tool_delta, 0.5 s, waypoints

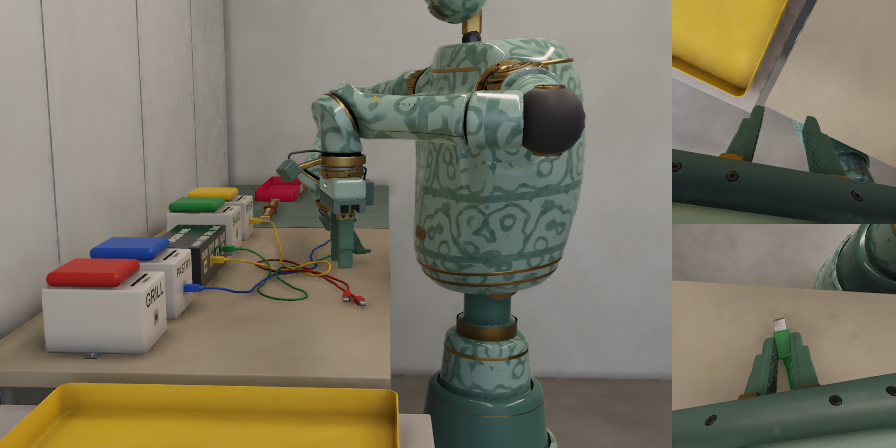R 51 401 1852, 48 87 11, 24 -1 -97, 15. L 7 259 1133, -1 100 0, -20 0 98, 42. Base. Camera 443, 0 18 98, 100 0 0

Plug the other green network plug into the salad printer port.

R485456456534501441485 L500500500 B500500500
